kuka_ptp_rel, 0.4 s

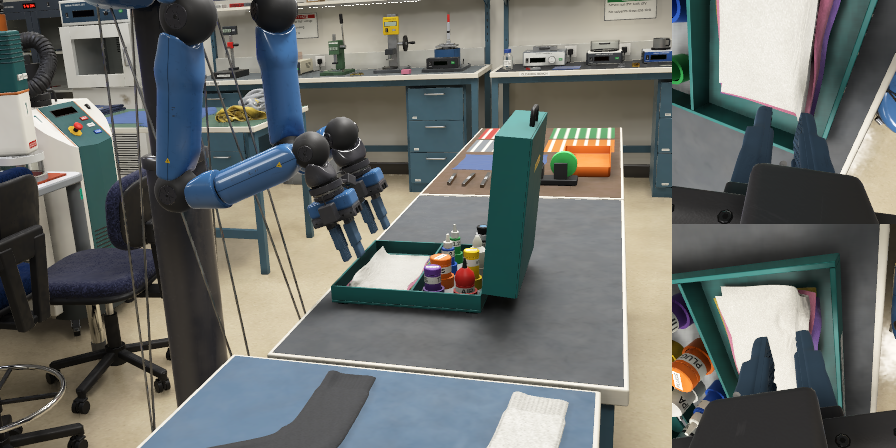R joints -2 -17 129 -1 -92 91, 392 -209 97, 34 0 -94, -94 0 -34, 20. L joints -44 -2 115 -14 -98 -50, 392 -13 97, 34 0 -94, -94 0 -34, 20. Torso joints 737. Base. Camera 870 -1621 586, -33 90 -28, 94 32 -6

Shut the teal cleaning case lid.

R: PTP_REL {A1 -0.02, A2 -0.21, A3 -0.39, A4 -0.01, A5 0.63, A6 0.02}
L: PTP_REL {A1 -0.02, A2 -0.20, A3 -0.36, A4 0.00, A5 0.57, A6 0.16}
SET_torso({t1 20.7})
